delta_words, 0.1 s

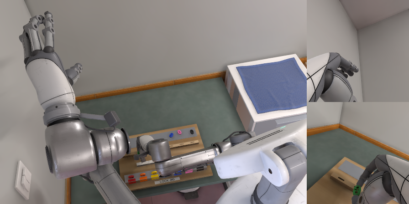R -150 1184 704, -28 96 -3, -27 -5 96, 9, tips 17 33 122, 18 69 124, 7 48 72, -11 45 64. L -213 383 493, -4 17 99, 37 92 -14, 104, tips 9 10 133, 25 -112 135, 6 -113 135, -11 -113 131. Base. Camera 1235, -6 76 65, 100 8 0

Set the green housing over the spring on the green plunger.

R right 26 up 8 near 17 tipaway 7 ccw 18 tipright 14 close 9t500504499i501494498m500500500r500500500 L right 0 tipaway 0 B500500500
